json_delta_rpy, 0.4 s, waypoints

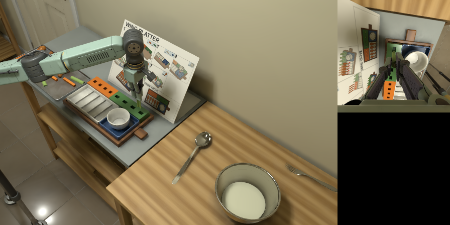R 635 -550 152, 0 1 -100, -99 -11 -1, 9. Base. Camera 28 -1244 1035, 51 45 -74, 66 -75 0

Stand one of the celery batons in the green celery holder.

{"arm": {"position": {"x": -0.3, "y": -5.5, "z": -19.6}, "rotation": {"roll": -0.3, "pitch": 0.3, "yaw": -6.0}, "grip": 0.06}, "base": {"forward": 0.1, "left": 0.4, "turn_left": 0.0}}
